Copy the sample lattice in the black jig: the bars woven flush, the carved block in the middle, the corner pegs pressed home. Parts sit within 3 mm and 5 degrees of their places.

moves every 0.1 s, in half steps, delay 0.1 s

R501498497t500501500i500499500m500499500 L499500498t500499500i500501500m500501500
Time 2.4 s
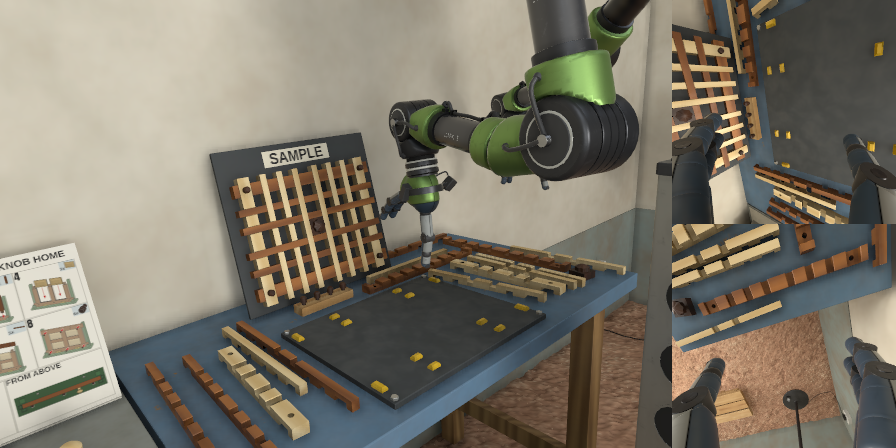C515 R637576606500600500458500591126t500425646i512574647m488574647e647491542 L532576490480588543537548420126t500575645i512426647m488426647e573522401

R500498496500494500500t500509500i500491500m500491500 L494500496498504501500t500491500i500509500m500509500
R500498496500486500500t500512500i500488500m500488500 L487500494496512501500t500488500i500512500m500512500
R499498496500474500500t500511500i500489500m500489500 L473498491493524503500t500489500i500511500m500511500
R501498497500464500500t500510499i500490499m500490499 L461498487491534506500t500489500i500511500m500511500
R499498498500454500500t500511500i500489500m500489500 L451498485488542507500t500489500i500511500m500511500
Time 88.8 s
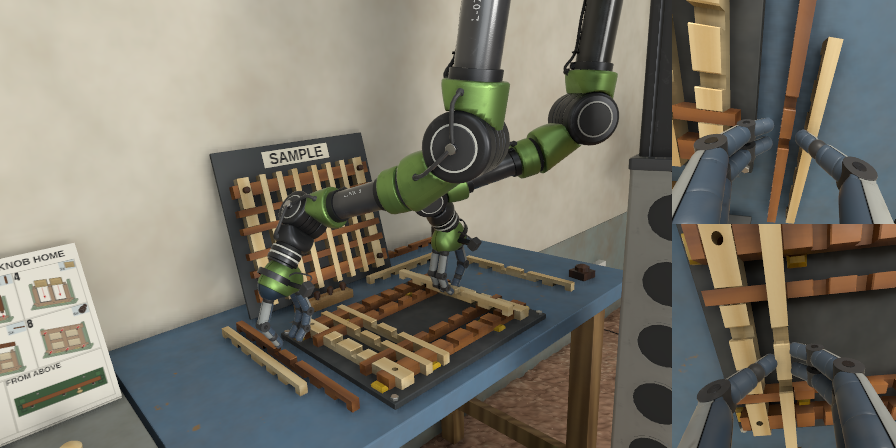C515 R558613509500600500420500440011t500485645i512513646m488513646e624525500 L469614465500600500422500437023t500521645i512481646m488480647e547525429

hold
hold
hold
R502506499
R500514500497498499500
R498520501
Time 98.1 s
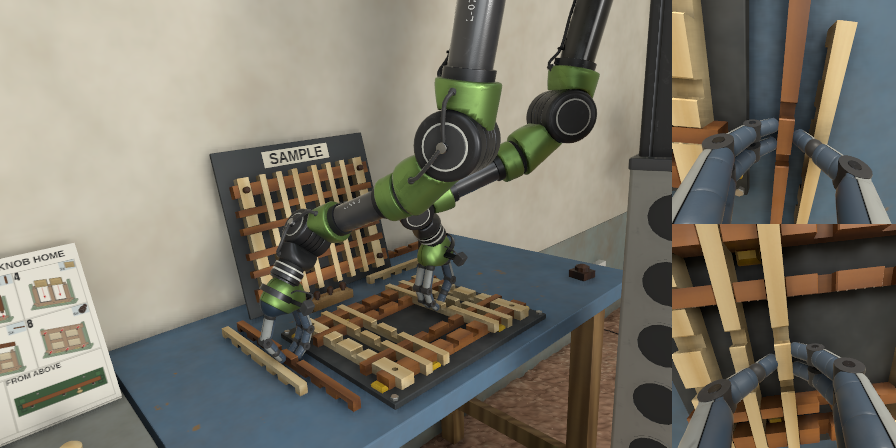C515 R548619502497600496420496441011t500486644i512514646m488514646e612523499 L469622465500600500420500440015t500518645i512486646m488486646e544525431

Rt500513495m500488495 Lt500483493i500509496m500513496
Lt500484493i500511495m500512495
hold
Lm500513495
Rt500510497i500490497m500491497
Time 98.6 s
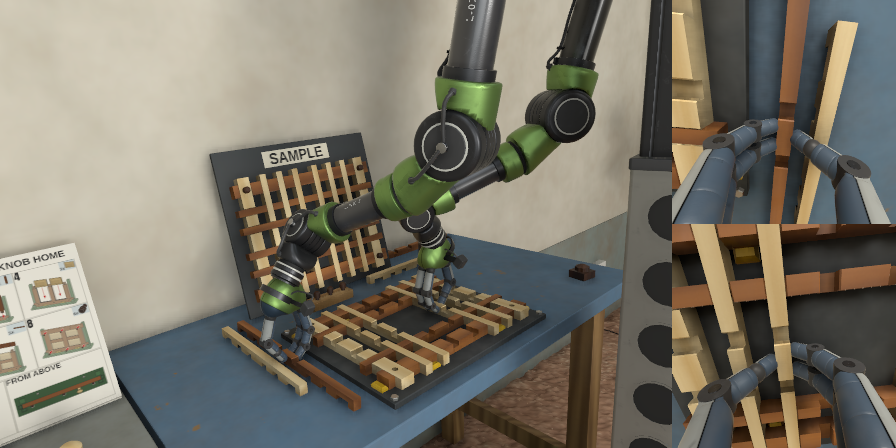C515 R548620502497600496420495440010t500486644i512513646m488514646e612523498 L469622465500600500420500440010t500515644i512487646m488487646e544524431

Rt500503499i500497499m500497499
R503500501t500499500i500501500m500501500
Rt500498500i500502500m500502500
Rt500497500i500503500m500503500
Rt500498500
hold
Ri500502500
Rt500499500m500501500 L502494499
R502496499t500498501 L502474499t500487495
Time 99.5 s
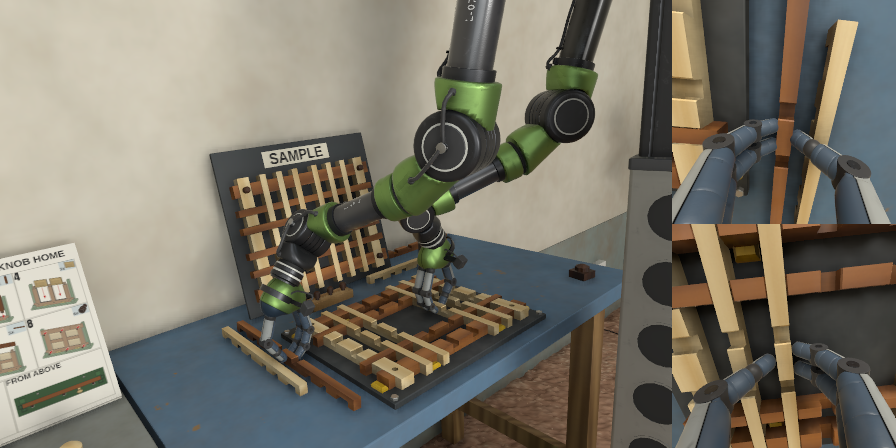C515 R548620502497600496420496441018t500482645i512517647m488517646e612523499 L469622465500600500420500440010t500515644i512487646m488487646e544525431

R502492499i500501500 L504450500500502500500
R503472501m500501501 L519432505500512500500
R505452507501498502500t500495500i500505500m500505500 L541426512500524500500
R510440537501488502500t500487500i500513500m500513500 L560440517500538500500
R518440573500478500500t500479500i500520500m500521500 L572458519500546500500
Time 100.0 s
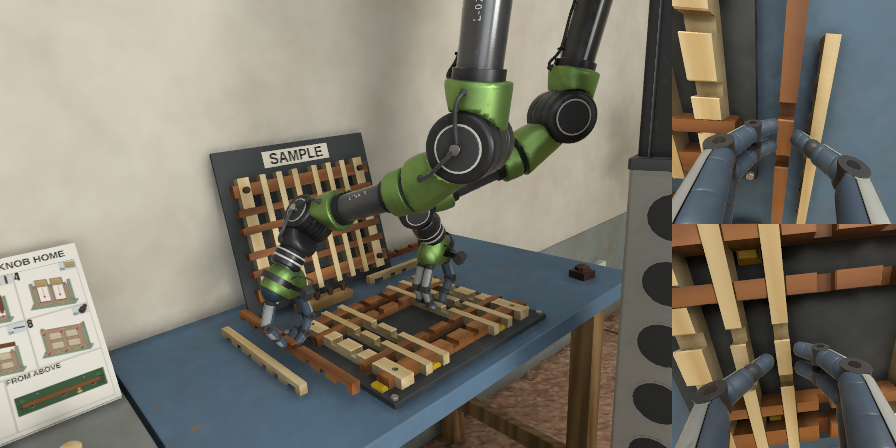C515 R548617502497600497420495440022t500480645i512519647m488519647e614523499 L471614466500600500417500444010t500515644i512487646m488487646e550525428

R523454607500468500500t500474500i500526500m500526500 L577478521500550500500
R526472627502462499500t500476500i500524500m500524500 L578488523500550500500
R531488638504460499500 L578494523500550500500
R530494643504458500500m500509500 L580498522500552500500
R532498642504458500500 L580498522502552499500
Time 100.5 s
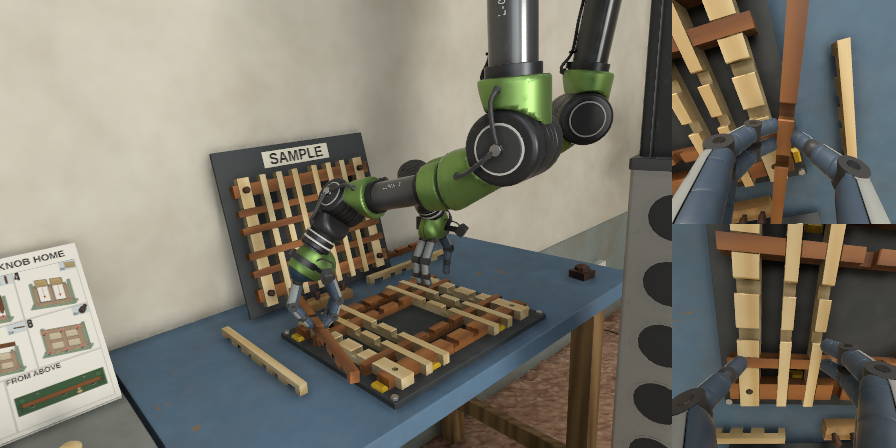C515 R552609522497600496433495426084t500449646i512550647m488549647e623525501 L485609470499600499404499473010t500515644i512487646m488487646e561525418

R530498643504456500500 L580498522502552499500
R533500644504456500500 L580498522502550499500
R531500645504456500500 L579500521500550500500
R531500645504456500500 L580500522502552499500
R529500645504456500500 L580500522502552499500
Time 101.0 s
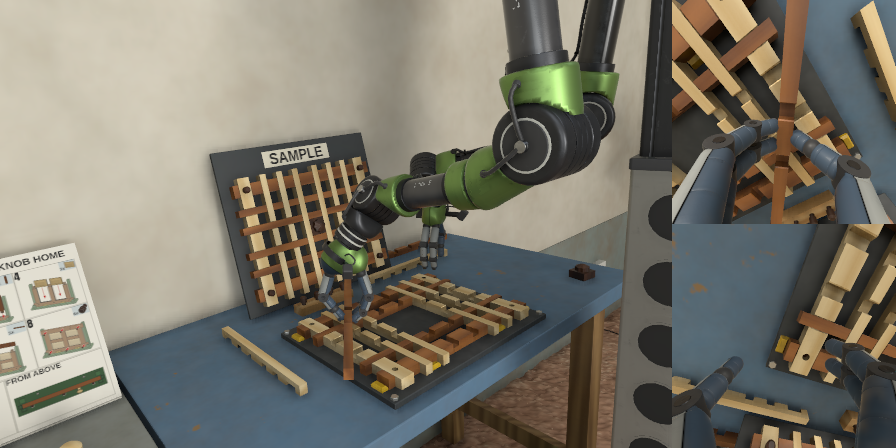C515 R557608547498600496455495411090t500446646i512552647m488553647e627525503 L499608474499600499400499504010t500515644i512487646m488487646e567524408

R531500645504456500500 L579500521502552499500
R531498645506458500500 L579498521502550499500
R530498643506458500500 L579498521502550499500
R530498643504458500500 L579498521499552498500
R529498645504456500500 L580500522499552498500
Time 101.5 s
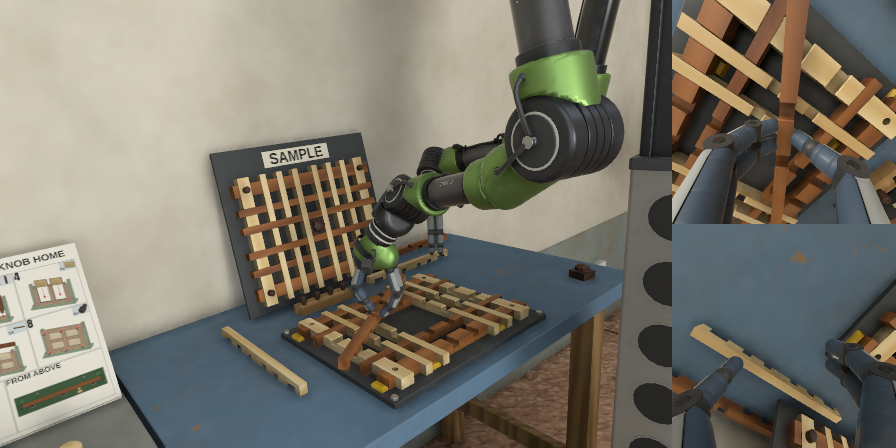C515 R564608578500600497485497401090t500446646i512553647m488553647e624525509 L516609478499600500409499541010t500515644i512487646m488487646e567522398

R529498645505456502500 L580502522501552497500
R529498645505456502500 L579506521502550499500
R531500645504458500500 L575508520502548499500
R529508641504460500500 L564516516502540499500
R528518631504462500500 L549522511499532498500
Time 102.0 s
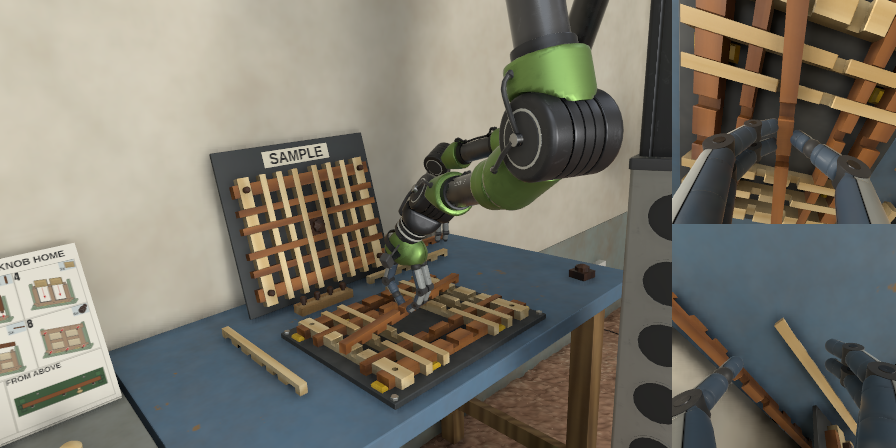C515 R570609606500600498515498401090t500446646i512553647m488553647e619521523 L531609483499600500429499570010t500515644i512487646m488487646e563520393

R520532602503470501500 L531518507
R516540569503480501500 L517510504
R510532537 L507504502502504499500
L504500499
hold
